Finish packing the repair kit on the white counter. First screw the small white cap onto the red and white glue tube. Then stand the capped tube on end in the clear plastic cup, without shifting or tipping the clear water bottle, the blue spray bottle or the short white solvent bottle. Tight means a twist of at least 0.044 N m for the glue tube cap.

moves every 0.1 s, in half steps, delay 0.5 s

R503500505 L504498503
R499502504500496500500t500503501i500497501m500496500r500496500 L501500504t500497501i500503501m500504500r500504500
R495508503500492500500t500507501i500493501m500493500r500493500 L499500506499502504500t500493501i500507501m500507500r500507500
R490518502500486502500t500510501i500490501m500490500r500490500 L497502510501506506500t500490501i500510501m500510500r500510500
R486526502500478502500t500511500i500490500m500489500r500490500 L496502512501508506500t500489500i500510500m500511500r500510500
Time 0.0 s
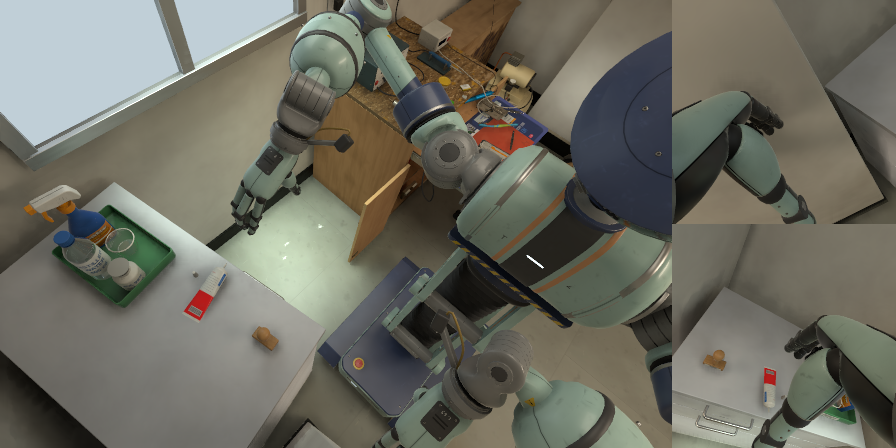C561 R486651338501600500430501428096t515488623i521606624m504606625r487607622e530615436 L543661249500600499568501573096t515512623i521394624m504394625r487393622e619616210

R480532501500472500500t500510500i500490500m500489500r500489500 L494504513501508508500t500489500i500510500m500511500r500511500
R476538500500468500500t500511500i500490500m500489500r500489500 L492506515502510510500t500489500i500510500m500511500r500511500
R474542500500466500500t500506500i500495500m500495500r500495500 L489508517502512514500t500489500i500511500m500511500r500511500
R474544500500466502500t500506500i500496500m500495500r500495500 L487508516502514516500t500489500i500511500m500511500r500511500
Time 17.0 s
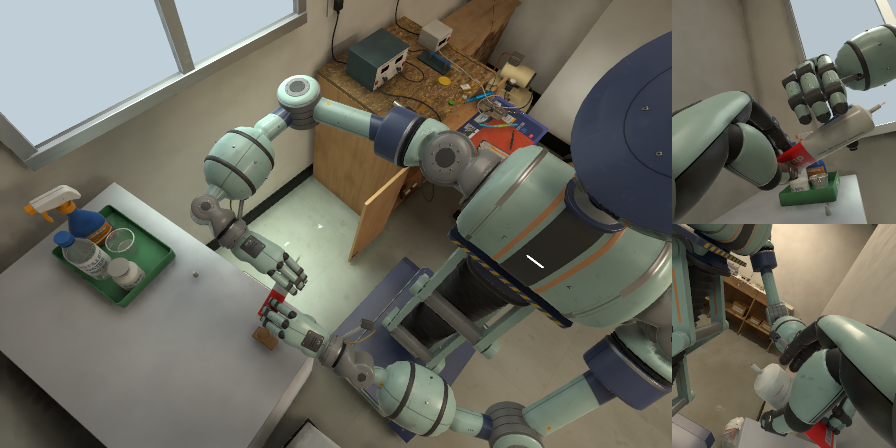C561 R493689320544588482569454444059t515510624i521584626m504583626r488584622e499647408 L487696304432546557556583499006t515465625i522442626m504444624r488447622e609697246

R451476517508520503500
R462486513508520503500
R474494508504514503500
R485496506502508502500 L504498503502500500500
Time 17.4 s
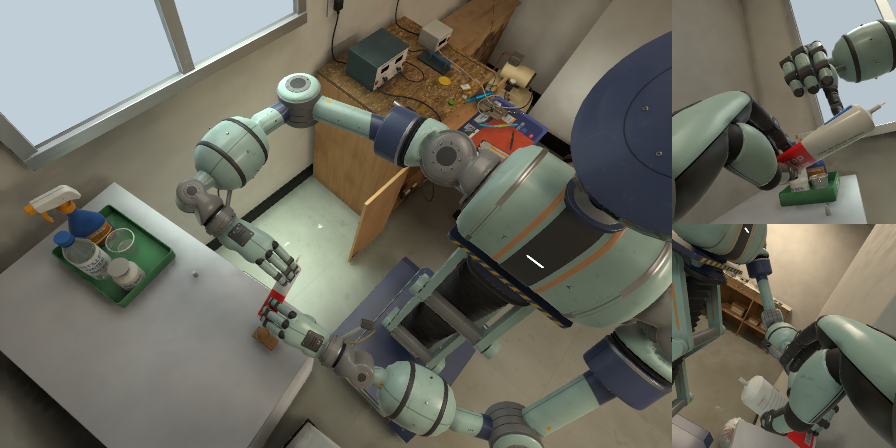C561 R486678322543588482568455442058t515510624i521584626m504583626r488584622e498645408 L487696304432546557556583499006t515465625i522442626m504444625r488447622e609697246

hold
hold
hold
Lt502482494i499513495r500505498
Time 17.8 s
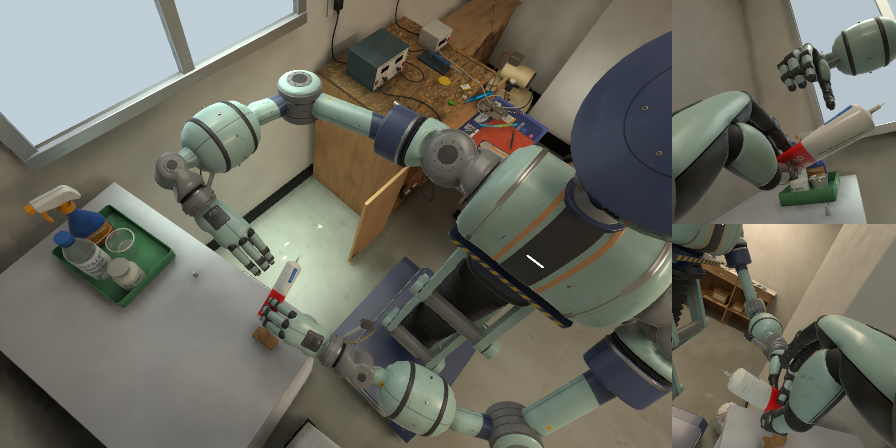C561 R475673325538590481560460430058t515510624i521584626m504583626r488584622e498644408 L487696304432546557556583499006t515465625i522442626m504444625r488447622e609697246

R503500505
R505500505
R505500505
hold
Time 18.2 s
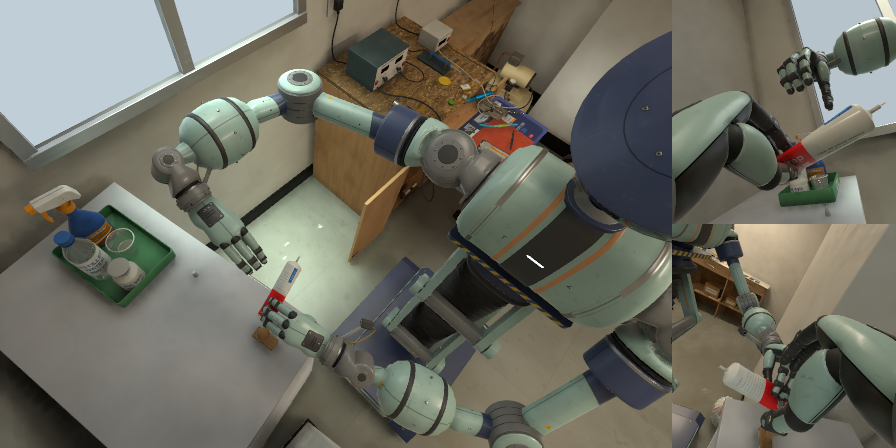C561 R474673325537591480558461429058t515510624i521584626m504583626r488584622e498644408 L487696304432546557556583500006t515465625i522442626m504444625r488447622e609698247

hold
hold
Rt499498500i499503500m500496498r500498500
Rt500491501i498510501m500481489r500484495
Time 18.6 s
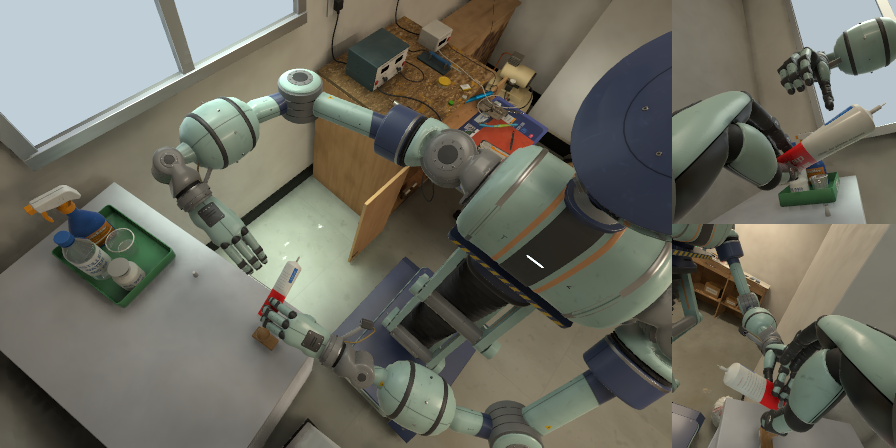C561 R474673325537591480559461429058t515510624i521584626m504583626r488584622e498643408 L487696304432546557556583500007t515465625i522443626m504444625r487448622e609698247

Rt500483500i496517499m501464468r501462477
Rt500481499i495517498m501467460r502460457
Rt500487498i496512497m502481462r502474455
Rm501495479
Rr501499488
Rm500500497r500500494
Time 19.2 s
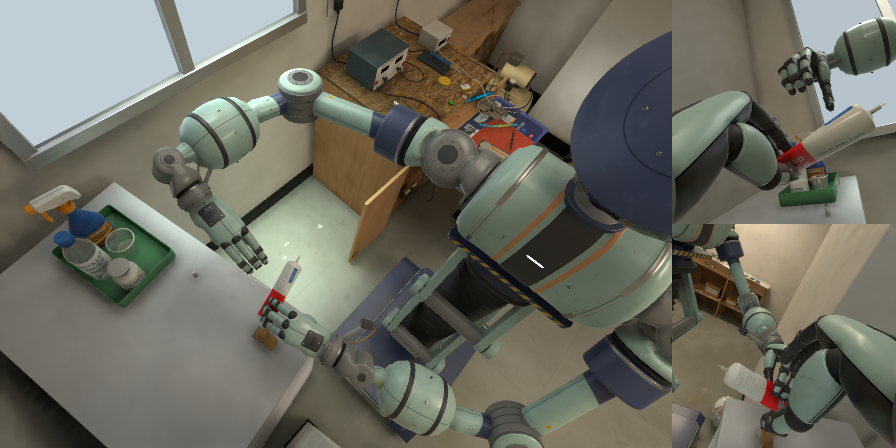C561 R474673326537591480558461429061t515505625i519591626m504570619r488574619e499643408 L487696304432546557556583500007t515465625i522443626m504444625r487448622e609698247

Rt500499500r500501496
hold
Rr500500499
R501500504500502502500t500502501i500499501
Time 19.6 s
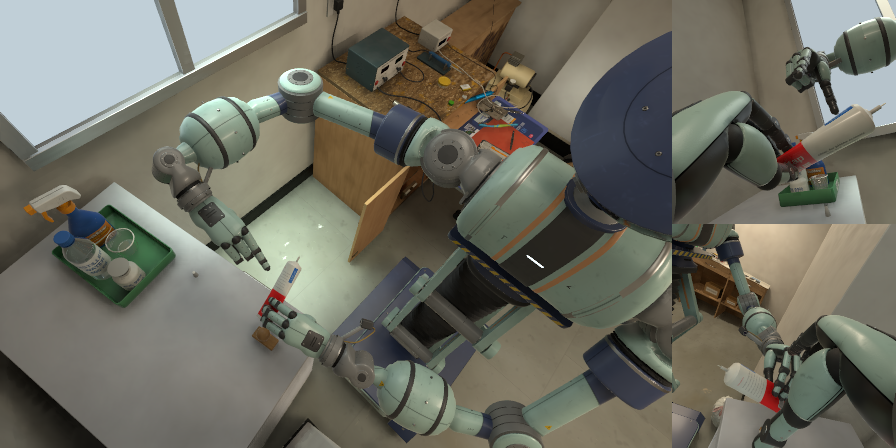C561 R474673325537591480558461429070t515489623i515603625m506543576r490540571e499643408 L487696304432546557556583500007t515465625i522443626m504444625r487448622e609698247

R497504504502504502500t500505501i500495500 L504500501503500496500
R493508505502504502500t500508501i500492500 L506502501505498493500
R487514506504508503500t500511501i500490500 L508504501508498489500
R481518507505510505500t500512501i500490495 L510506503510498485500
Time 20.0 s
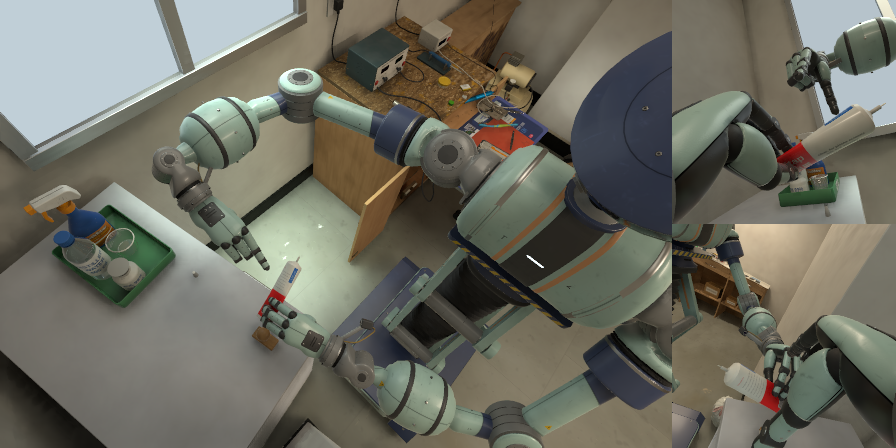C561 R474673325537591480559461429070t515487623i515602625m506543574r490540567e498643408 L487696304432546557556583500007t515465625i522443626m504444625r487448622e609698247

R473524508505514507500i500489489 L510508501515496480500
R468528509507516507500i501490485 L512512502518496476500t501482494i498513495m501501500
R464532511507518507500t500500497i501491487e486512474 L514510502518496476500
R460536508509520509500t500503494i501491493 L514510502518496476500
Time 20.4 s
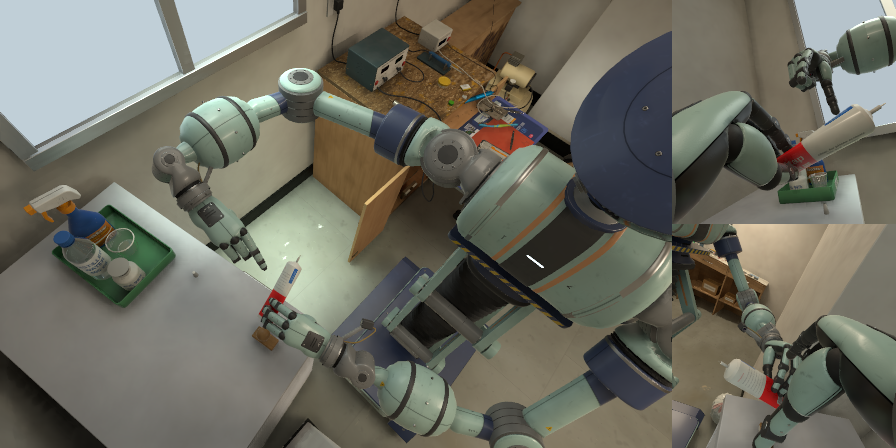C561 R473675326535591481557462427062t515493624i515595625m506543574r490540566e499643409 L487696304433547558559581503007t515465625i522443626m504444625r487448622e609697245

R458536510508520511500t500508487i501491497 L514512500518496474500
R458538510509520509500t501511484i501494500 L514514502518496474500e488470474
R458536510509520509500t501511487i501495500 L512512502518496476500
R458538510511520510500t501510493i500498500 L512512502518496476500
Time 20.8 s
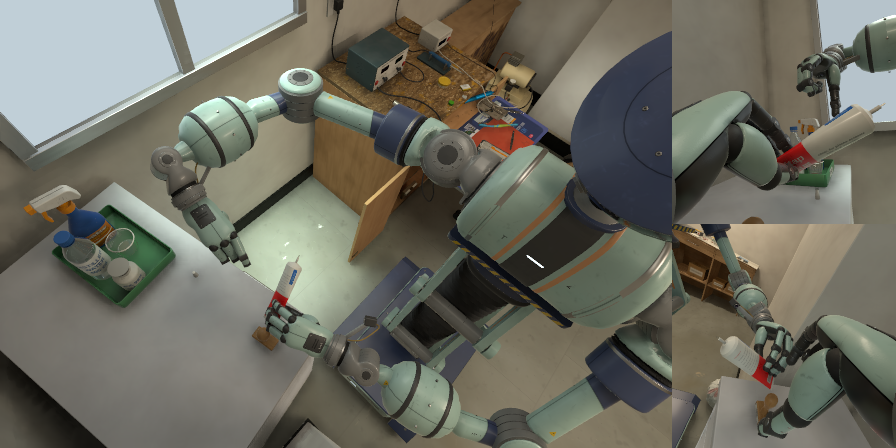C561 R466681327530594482550469419043t515504625i516580612m506543574r490540566e499643408 L489699304439550562570570513007t515465625i521443626m504444625r487448622e610695242

R460536510509520509500t501510498 L514512502518496476500
R462538509509520509500t499500499i500498499r500500499 L514512502518496476500
R462540509509520509500t500501499i501495498m500500498r500501498 L514512502520496475500
R462542509509518509500t500499500i500500501m500501500r500501500 L514512502520498475500
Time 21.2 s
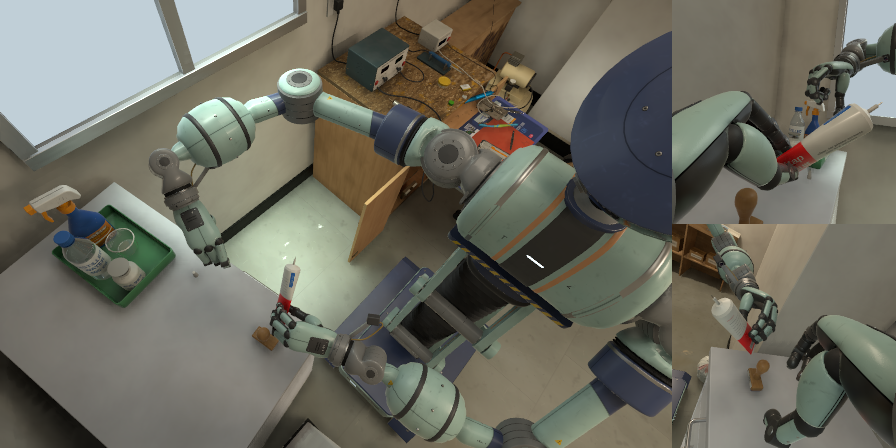C561 R455689329521597485539477411028t516514611i517570608m506543574r490540566e498645408 L492702304446552567581553524007t515465625i520443626m505444625r487448622e609691237

R464546509507518509500t501502500i500501501m500500501r500500501 L514514502518498474500
R469550507507516509500t500504500m500500501 L514512502518496476500
R471554508507516509500t500503499i500498499r500500499 L516514504518496476500
R475554506507514507500t500502500i500501500r500500499 L514514502518496476500
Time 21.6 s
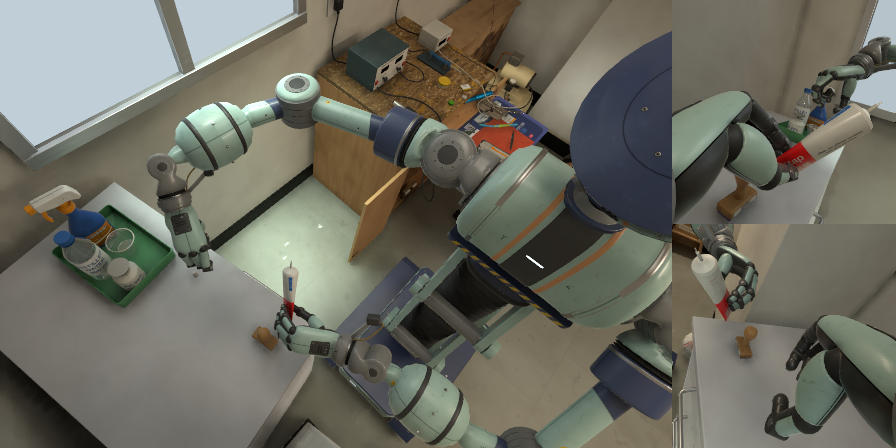C561 R446698331513599490527487405019t516522607i517568607m506543574r490540566e497646406 L495705304453551572588533533007t515465625i520443626m505444625r487448622e609688234

R477550507505512507500r501500500 L514514502518496476500
R481546505503510505500r500500501 L514514502518498476500
R485538506503508505500 L512510502515498480500e482460485
R487530504503508505500 L510508503513498484500
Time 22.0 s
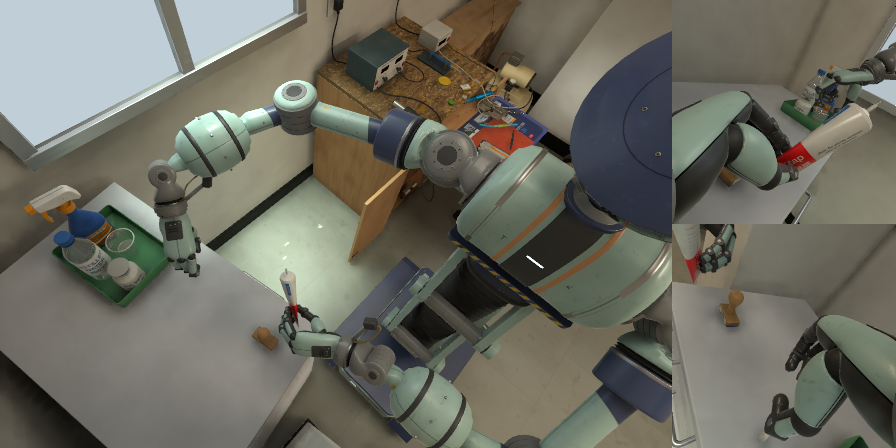C561 R437709332506600494515494401017t517524606i517568608m506544574r490540566e497650403 L498708304461548578591511539007t515465625i520443626m505444625r487449622e609685232

R491520505503506505500 L509506505508498487500
R497514504502504502500 L509504505505500491500
R502506502
hold
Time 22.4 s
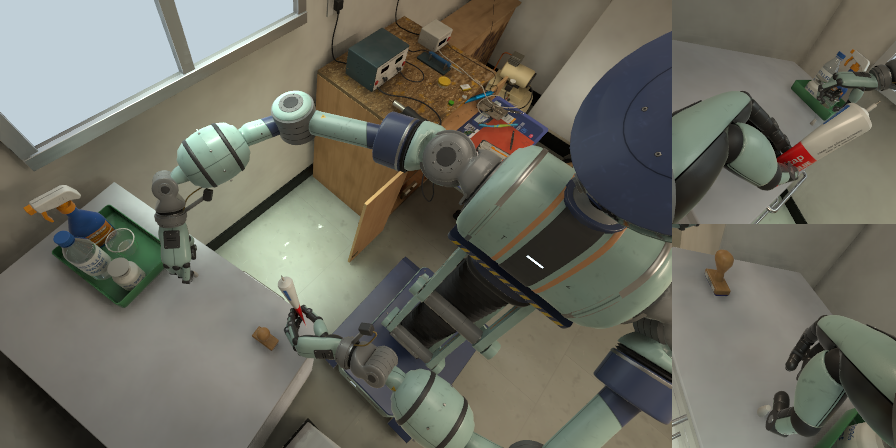C561 R431720333502600498507498400016t517525606i517569608m506543574r490540566e496654400 L500711304467544583590489542007t515465625i520443626m505444625r487449622e607681229

hold
Lt500482494i500514494m499501499r501502499
hold
hold
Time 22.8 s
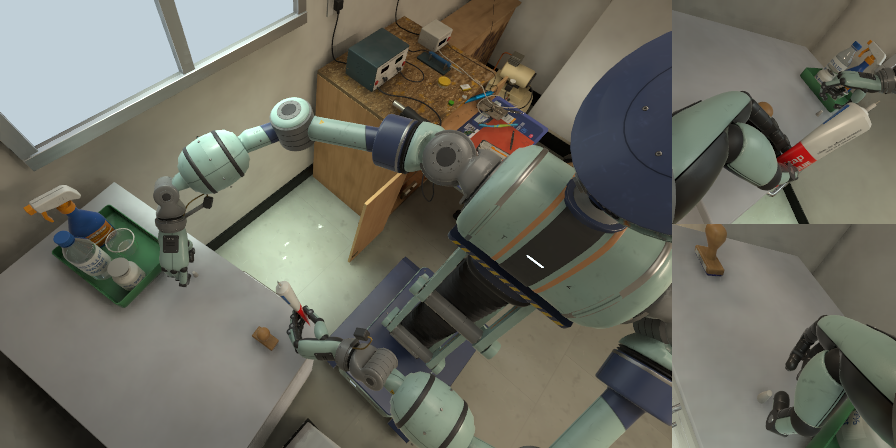C561 R429724334500600500503500400016t517525606i517569608m506543574r490541566e495655398 L501713304469541586588479542007t515465625i520443626m505444625r487449622e607679228

L505500507
R504496503
hold
hold
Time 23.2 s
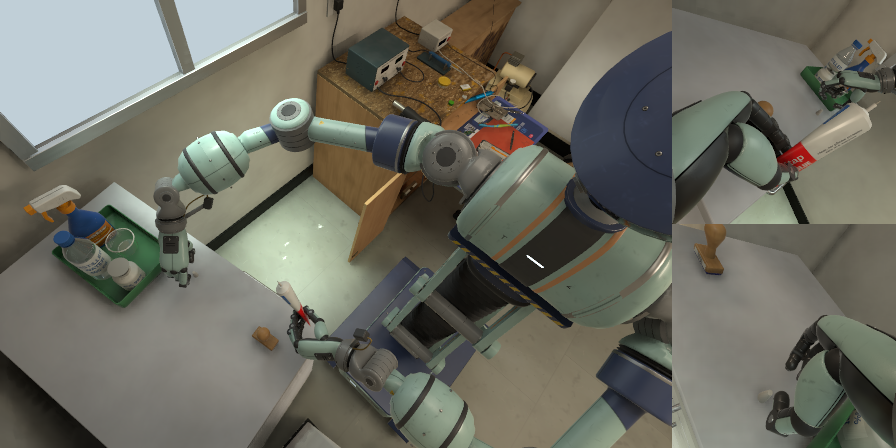C561 R429724334500600500503500400016t517525606i517569608m506543574r490541566e495655398 L501713304469542586588479542007t515465625i521443626m504444625r488448622e607678228

R504498503
hold
R504504503
R504516503
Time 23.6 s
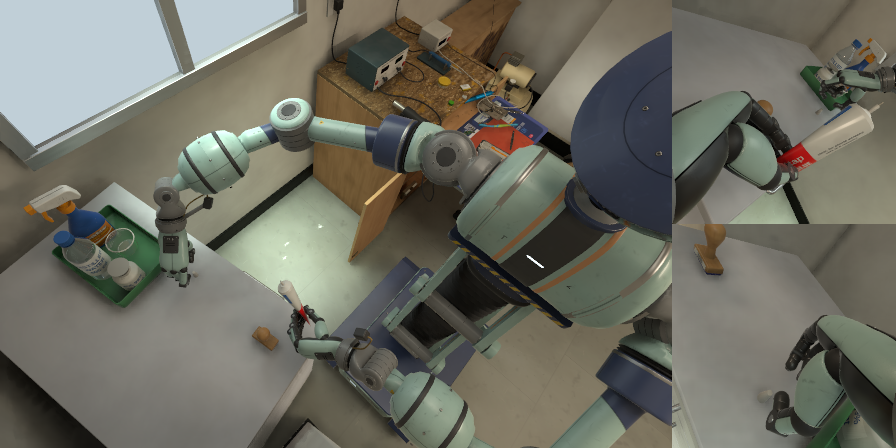C561 R429724334500600500503500400016t517525606i517569608m506543574r490541566e495655398 L501713304469542586588479542007t515465625i521443625m504444625r488448622e607679229

R503528505
R503534505e490522460
R503534505
R504528503
R506522503
R503516505
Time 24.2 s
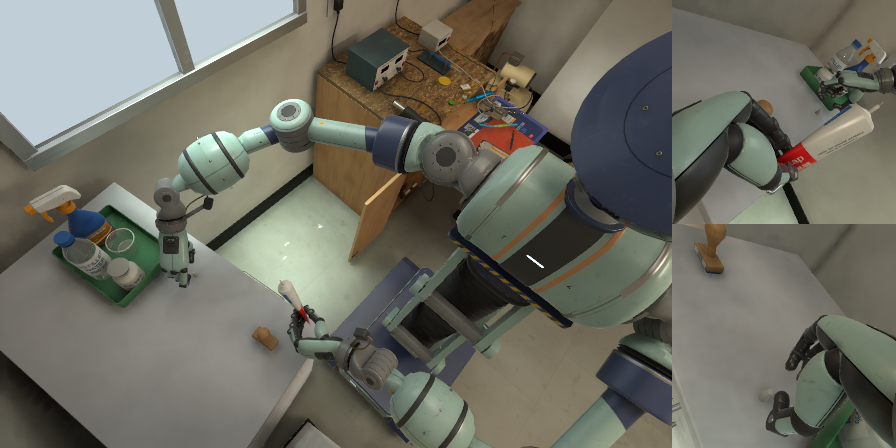C561 R429726334500600500503500400016t517525606i517569608m506543574r490541566e495657397 L501713304469542586588479542007t515465625i521443625m504444625r488448622e607679229

R504510503
R506504503
hold
R504498503
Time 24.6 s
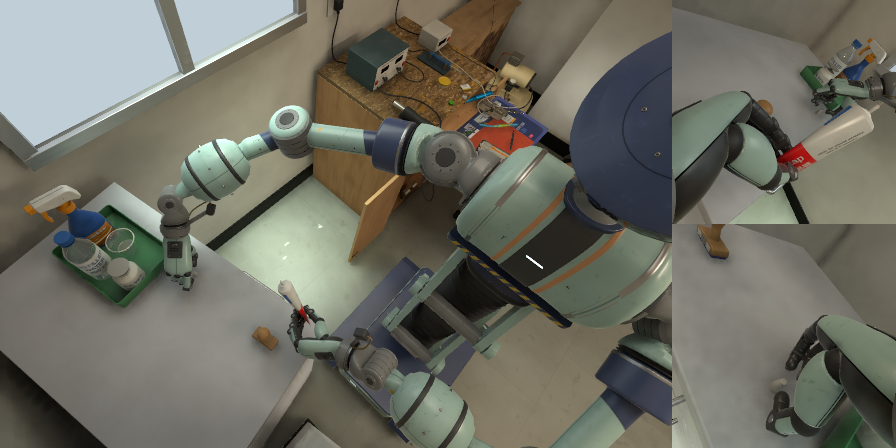C561 R429733334500600500503500400016t517525606i517569608m506543574r490541566e495659395 L501713304469542586588479542007t515465625i521443625m504444625r488448622e607679228

hold
Rt500504500i500496500
Rt500505500i500495500
Ri500495500
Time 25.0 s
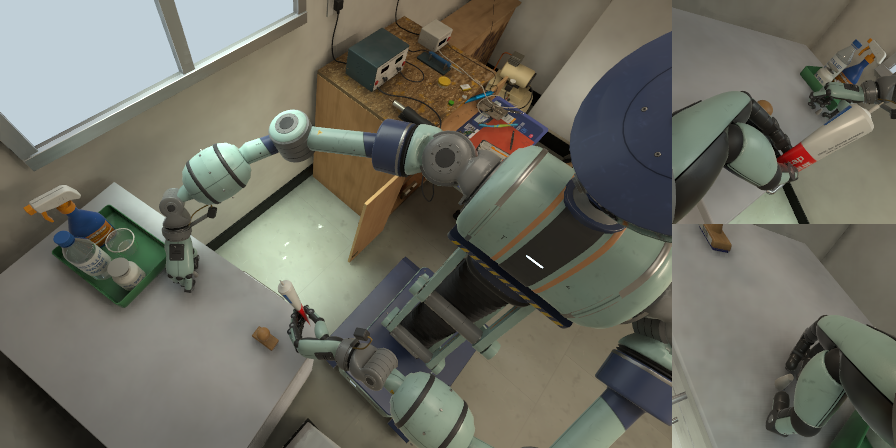C561 R429736334500600500503500400016t517525606i517569608m506543574r490541566e495660395 L501713304469542586588479542007t515465625i521443625m504444625r488448622e607679228

Rt501503500i501495500
Ri501495500
Ri501495500 Lt501482494m501500500
Rt500502500i501495500
Rt499503500i500495500
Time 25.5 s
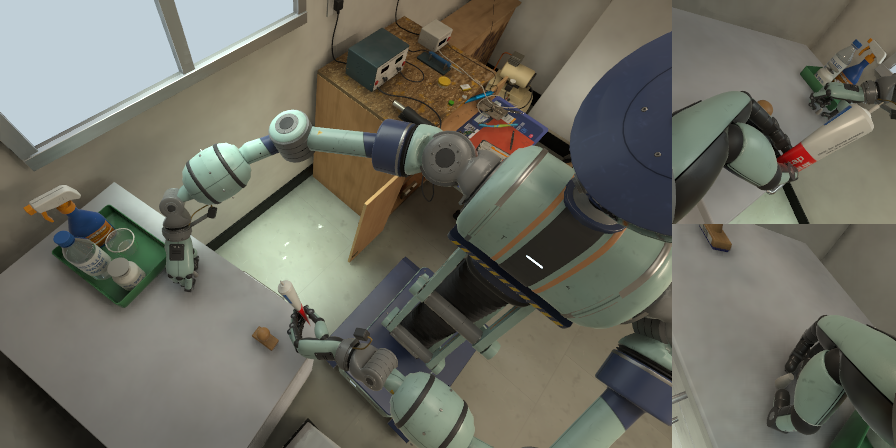C561 R429736334500600500503500400010t517529607i517565608m506543574r490541566e495660394 L501713304469542586588479542007t515465625i521443625m504444625r488448622e607679228

Rt500504500i500495500
Rt500500499i500499499
Rt501502498i501497497m500500499r500500499
Rt501505497i501494496m500500497r500500497
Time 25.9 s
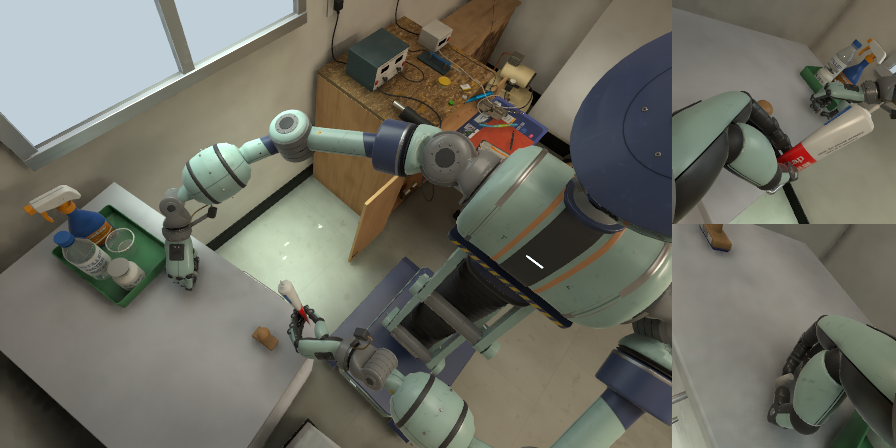C561 R429736334500600500503500400005t518531607i519559608m506543574r490541566e495660394 L501713304469542586588479542007t515465625i521443625m504444625r488448622e607679228

Rt501507497i501493496
Rm500500497r500500497
Rt500507497i501492496m500500497r500500497
Rm500500497
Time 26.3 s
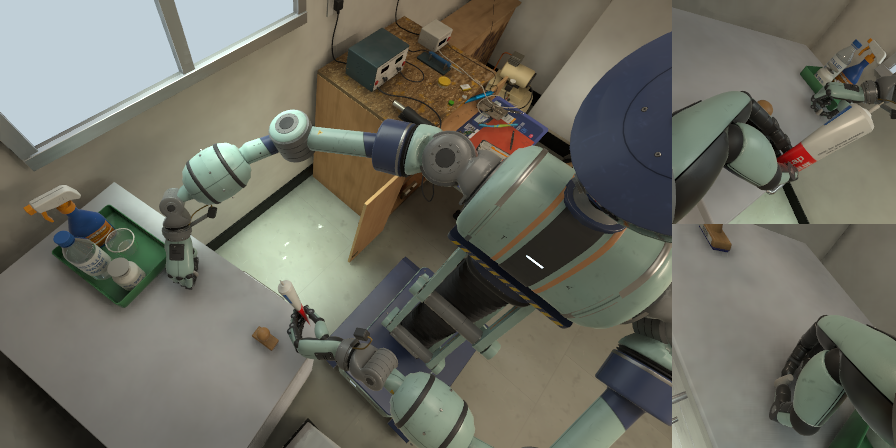C561 R429736334500600500503500400003t518532606i519557608m506543574r490541566e495660394 L501713304469542586588479542007t515465625i521443625m505444625r488448622e607679228

Ri502492496m500500497r500500497
hold
Rm500500497r500501497
R506490503
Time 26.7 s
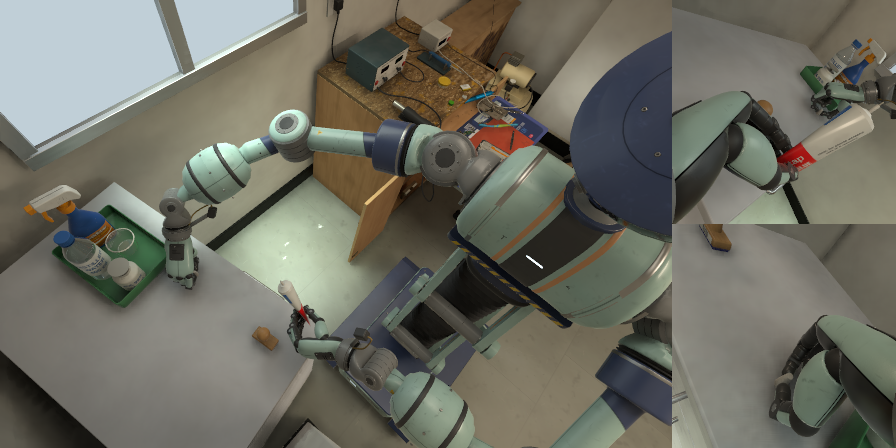C561 R429736334500600500503500400001t518534606i519556608m506544570r490541562e495660394 L501713304469542586588479542007t515465625i521443625m505444625r488448622e607679228

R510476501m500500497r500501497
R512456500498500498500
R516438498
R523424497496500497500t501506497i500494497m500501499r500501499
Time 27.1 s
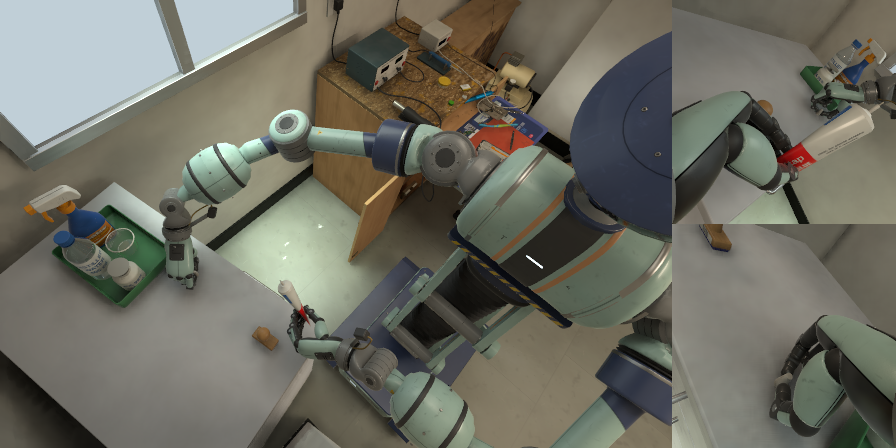C561 R429736334500600500503500400001t518534606i520556608m506544567r490541559e495660394 L501713304469542586588479542007t515465625i521443625m505444625r488448622e607679228

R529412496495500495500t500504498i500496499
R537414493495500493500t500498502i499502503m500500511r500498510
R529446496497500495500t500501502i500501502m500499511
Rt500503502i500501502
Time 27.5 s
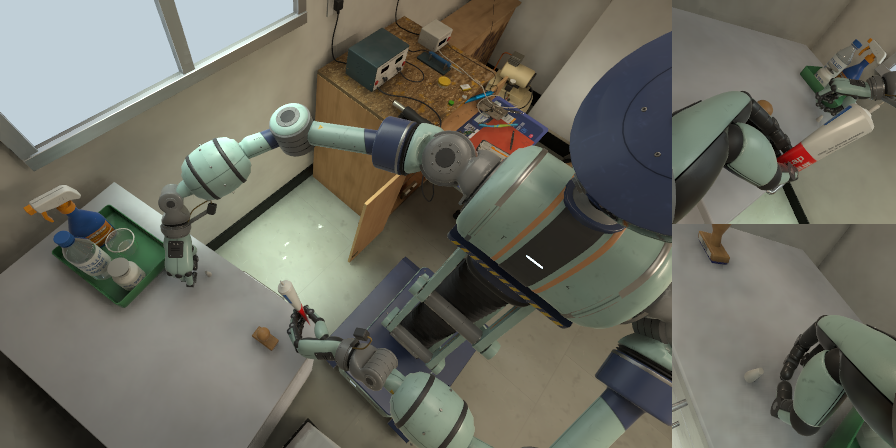C561 R431727334501600499503499400000t518539604i520550605m506544564r490542556e496656398 L501713304469542586588479542007t515465625i521443625m505444625r488448622e607679228

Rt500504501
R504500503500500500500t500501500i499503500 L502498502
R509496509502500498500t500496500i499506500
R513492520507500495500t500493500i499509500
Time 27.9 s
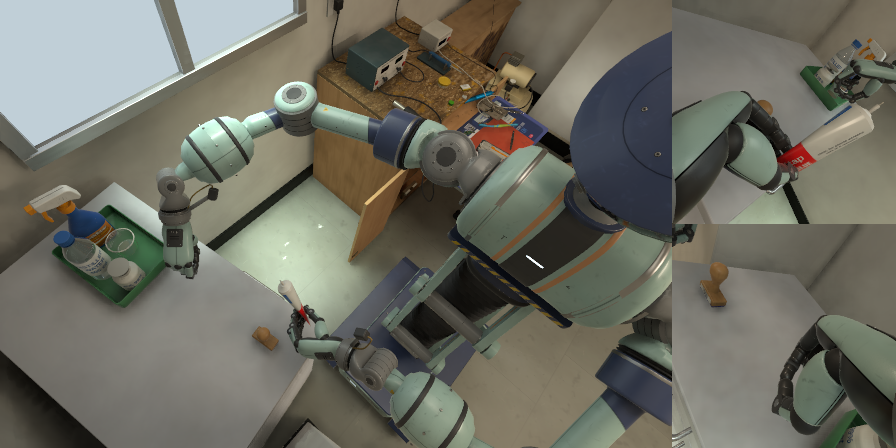C561 R437712332504600497503497400000t518538606i519551607m506543572r490540563e498649406 L501713304469542586589479542007t515465625i521443625m505444625r488448622e607679228

R519486535513500492500t500490500i499510500
R523484548518498489500t500489501i499511500
R530482559520498485500t500491501i499508500
R534480570525500483500
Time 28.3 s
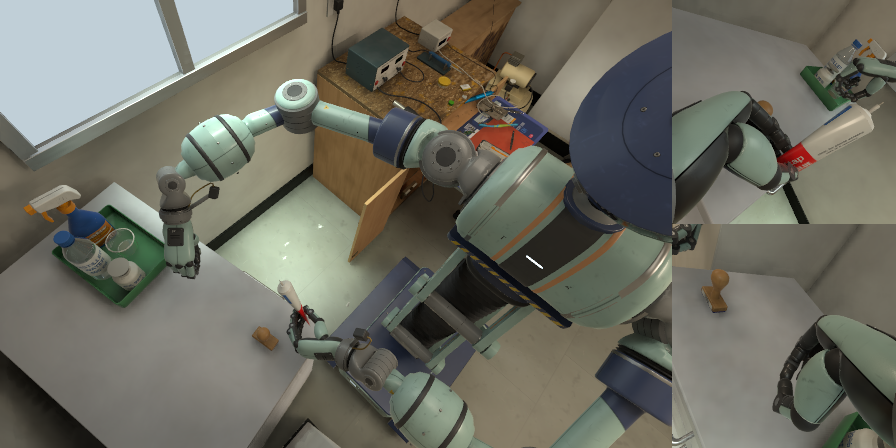C561 R437711332505600497503497400000t518539607i519554608m506543574r490540566e498648406 L501713304469542586588479542007t515465625i521443625m505444625r488448622e606679228

R536476574527500482500t499498499
R537476574529498482500t500500499
R534480568527498482500
R528484557522498485500
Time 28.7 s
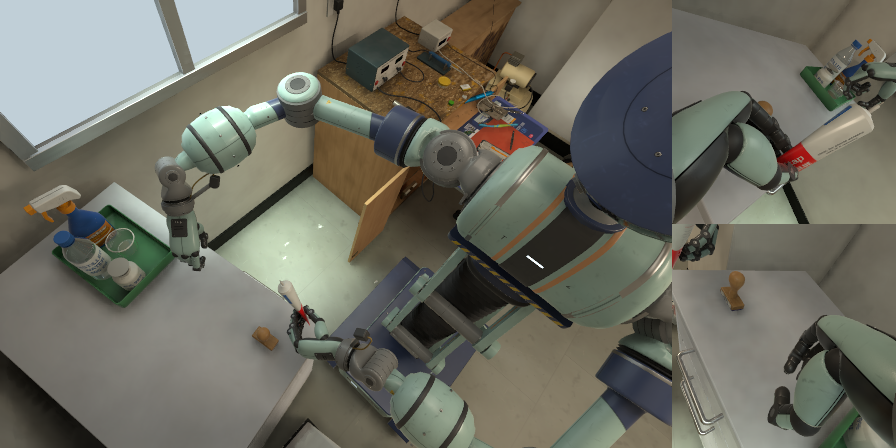C561 R442708342514599510504509401013t517527607i518567608m506543574r490540566e499645409 L501713304469542586588479542007t515465625i521443625m505444625r488448622e607679228

R522486544516500488500
R516490531511500492500
R511494518 Lt502482494m499500500
R507498509502500498500
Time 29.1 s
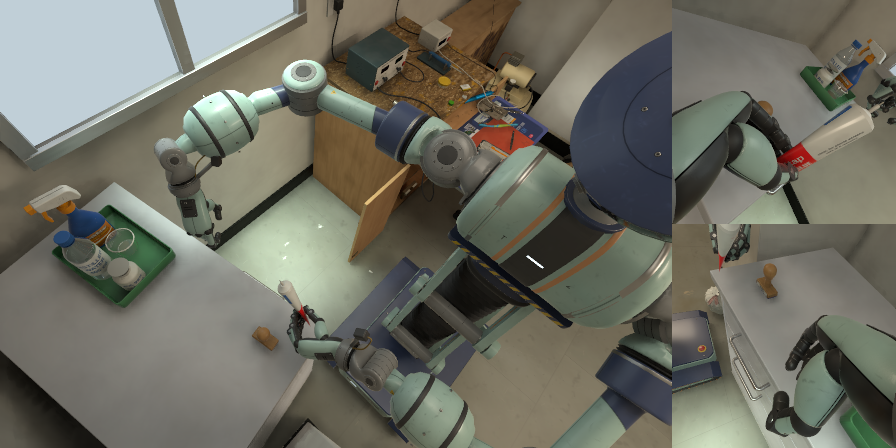C561 R450703358526592529507528404016t517525607i517569608m506543574r490540566e501641413 L501712304469542586588479542007t515465625i521443625m505444625r488448622e607679228

hold
Lm500504498
hold
hold
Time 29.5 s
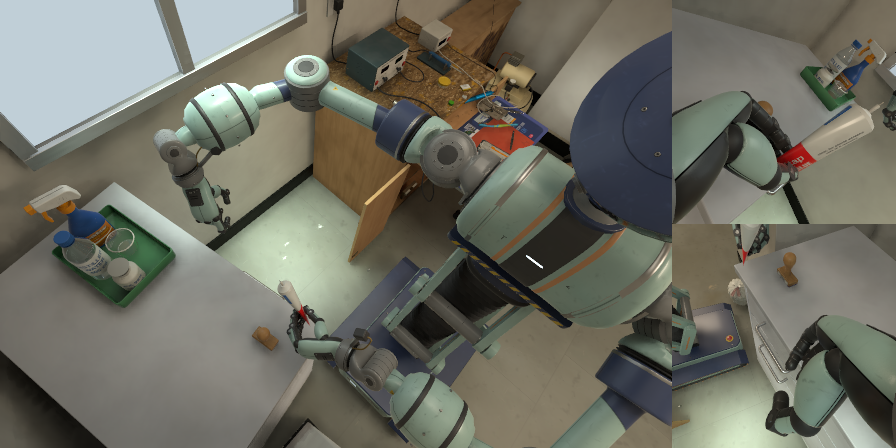C561 R453701365532587537509536407016t517525607i517569608m506543574r490540566e502640414 L501713304469542586588479542007t515465625i521443625m504444625r488448622e607679228

Lm500502499
R504500503
hold
hold
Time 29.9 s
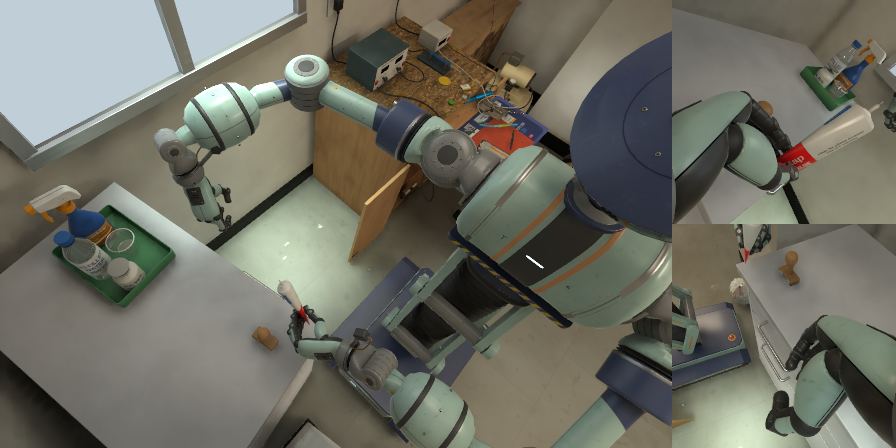C561 R453701365533587538509537407016t517525607i517569608m506543574r490540566e502640414 L501713304469542586588479542006t516465625i521443625m504445624r488448622e607679228

R510508503498494502500
R517516507496488501500
R525524512492482501500
R532532515488476500500
R540538516486470500500
R544544517486468502500
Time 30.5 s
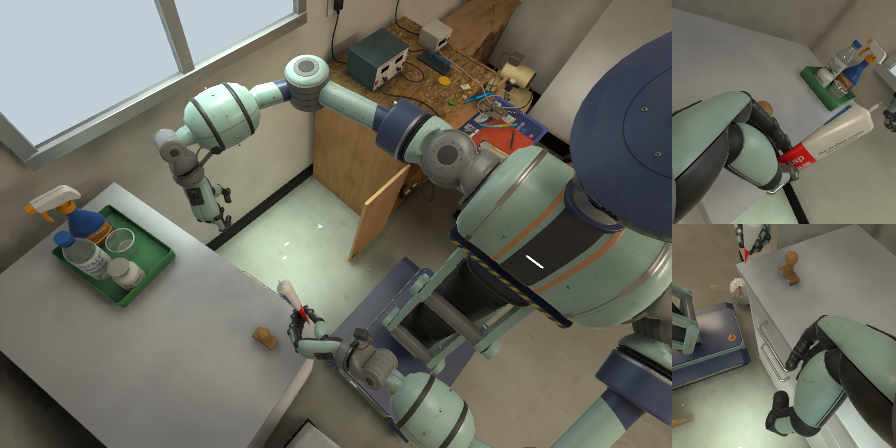C561 R454702365532587538511536407016t517525607i517569608m506543574r490540566e502640415 L501713304469542586588479542006t516465625i521443625m504445624r488448622e607679228

R546548517486466502500
R544546519484466502500
R544546519484466502500
R545548521484464502500
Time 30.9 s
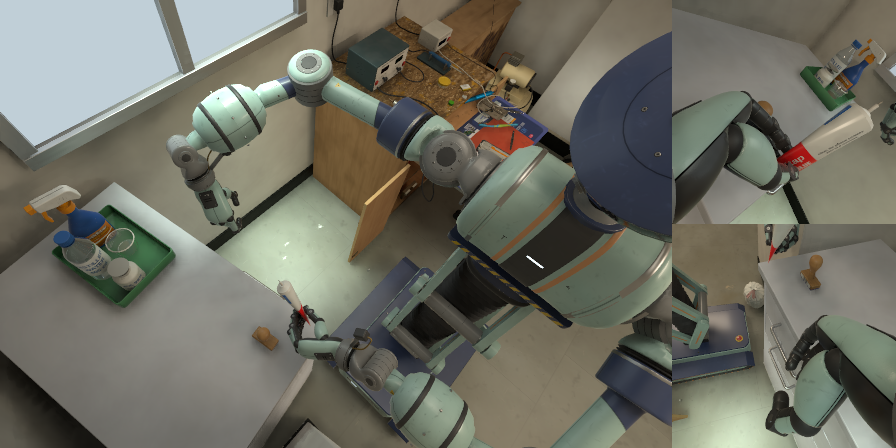C561 R460709368525590536527529408016t517525607i517569608m506543574r490540566e505638418 L501713304469542586588479542006t516465625i521443625m504445624r488448622e607679228

R544548519484466502500
R546548519484466502500
R546546519486464502500
R544546519486464502500
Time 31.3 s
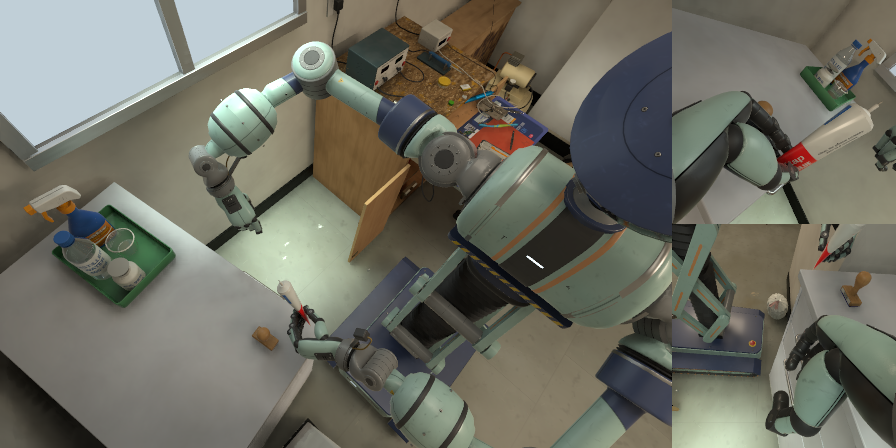C561 R469719371515594530550519415016t517525607i517569608m506543574r490540566e507636421 L501713304469542586588479542006t516465625i521443625m504445624r488448622e606679228

R544548519486466500500
R546550519486466500500
R546550519486464500500
R546550519488464500500
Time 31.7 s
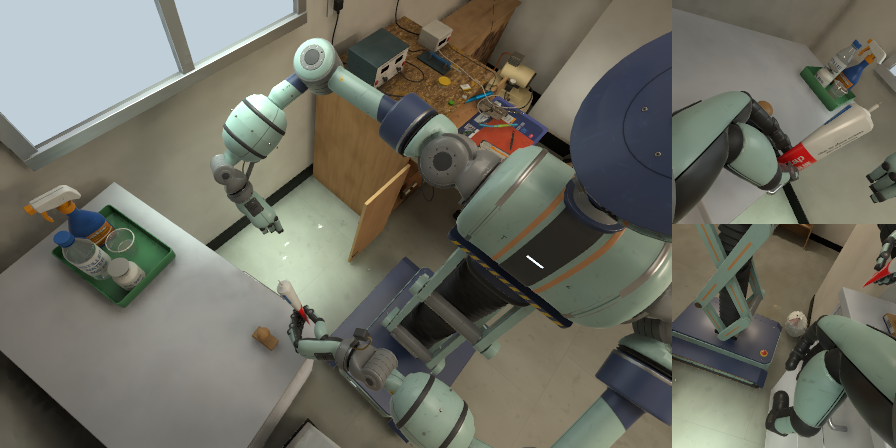C561 R478730375507597522571511430016t517525607i517569608m506543574r490540566e508635422 L501713304469542586588479542006t516465625i521443625m504445624r488448622e606679228

R546550517490464501500 Lt501482494m501501499
R548552515490464501500
R548554517492464501500
R548552517494464499500
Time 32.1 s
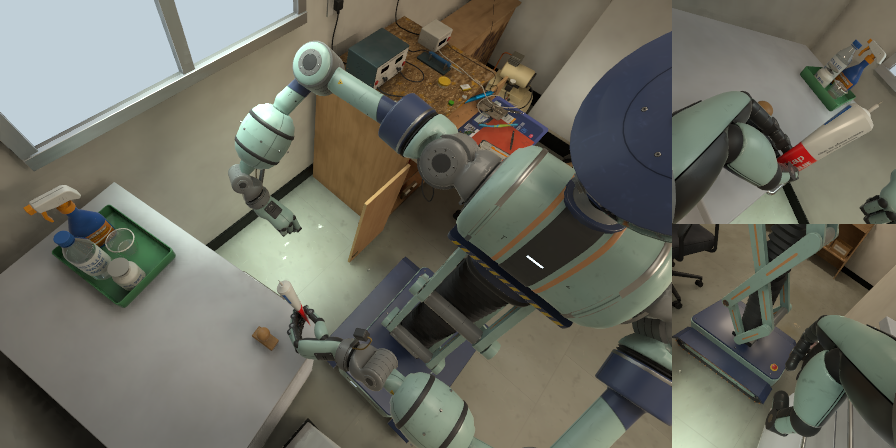C561 R487741378503599513587504450016t517525607i517569608m506543574r490540566e508637421 L501713304469542586588479542006t516465625i521443625m504445624r488448622e607679228

R550554518494464499500
R550554516494464501500
R548554515496464501500
R550556516496464499500
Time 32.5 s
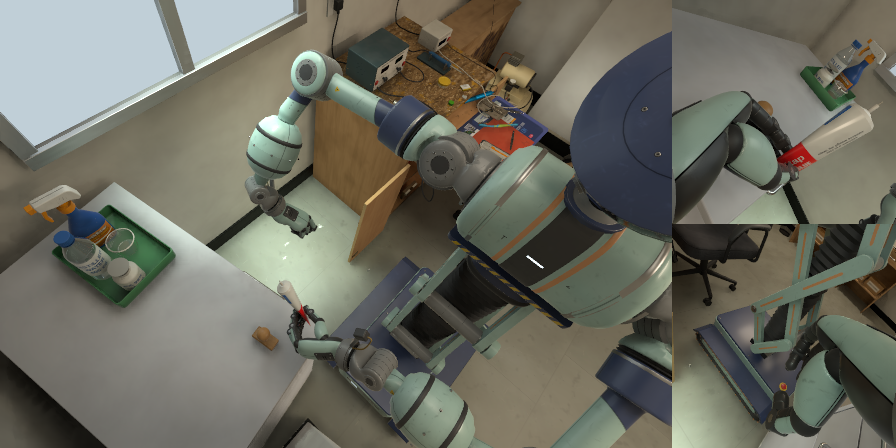C561 R497753381500600506597501476016t517525607i517569608m506543574r490540566e507641420 L501713304469542586588479542007t516465625i521443625m504444624r488448622e607679228

R551558514498464500500
R552558516498462500500e491556468
R553558514498462502500
R551558514500462502500
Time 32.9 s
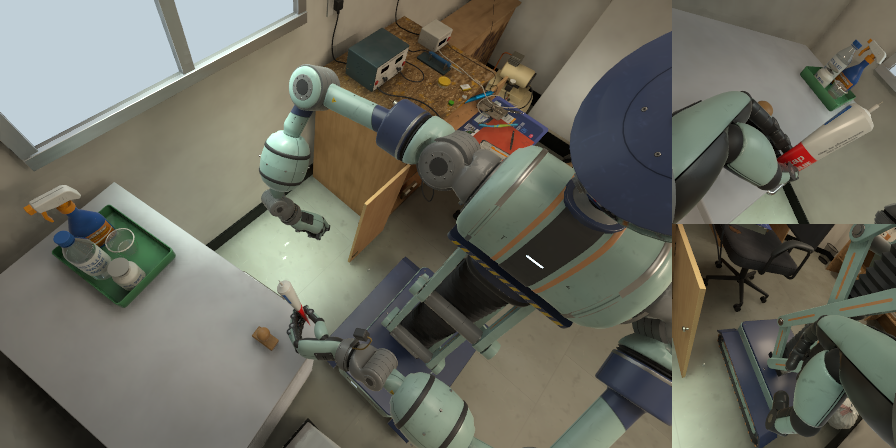C561 R507765384500600501600500503016t517525607i517569608m506543574r490540566e506648418 L501713304469542586588479542007t516465625i521443625m504444624r488448622e607679228

R555558514502462500500
R555560514502462502500 Lm500501500
R553558514500464502500
R555558514500464500500
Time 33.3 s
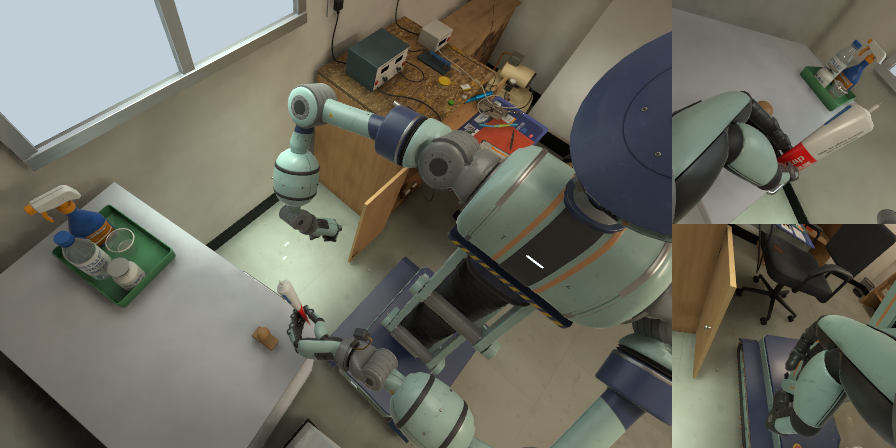C561 R518778387500600499595500531016t517525607i517569608m506543574r490540566e505658413 L501713304469542586588479542007t516465625i521443625m504444624r488448622e607679228

R555558514500462500500
R555558514500462502500
R547552513500466502500
R539542510500474502500
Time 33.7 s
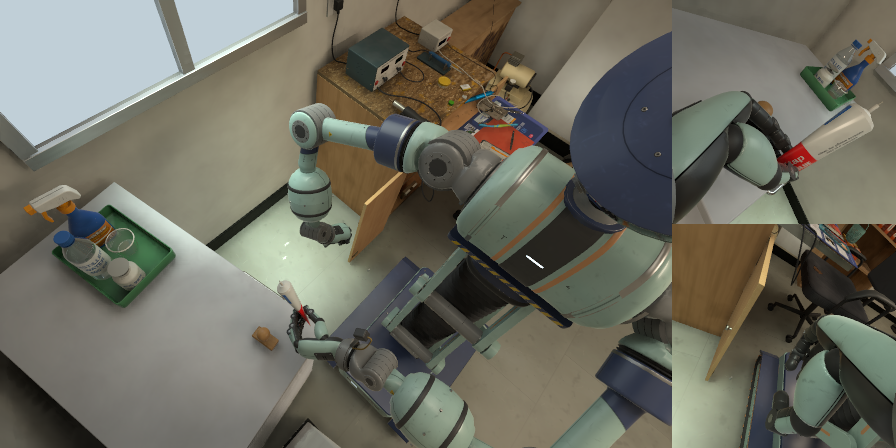C561 R530791390500600500582500557016t517525607i517569608m506543574r490540566e506670408 L501713304469542586588479542007t516465625i521443625m504444625r488448622e606679228

R529530508500480500500
R521520505500486500500
R512510504
hold
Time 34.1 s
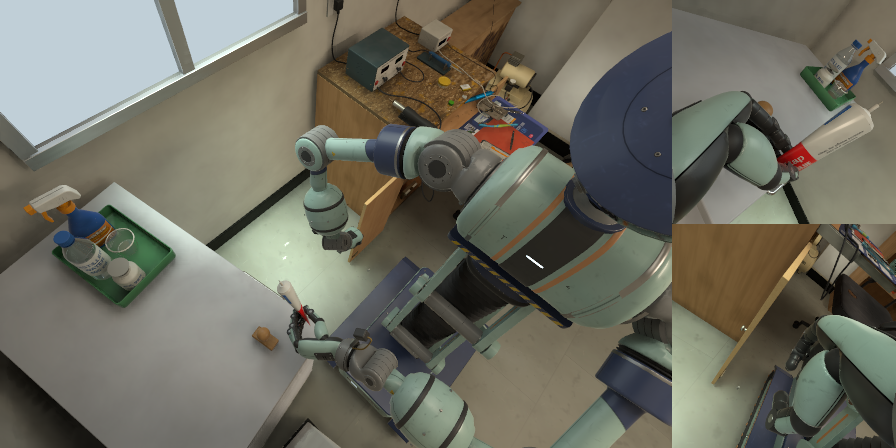C561 R540804393500600499563500578016t517525607i517569608m506543574r490540566e510683402 L501713304469542586588479542007t516465625i521443625m504444625r488448622e606679228

hold
hold
hold
hold
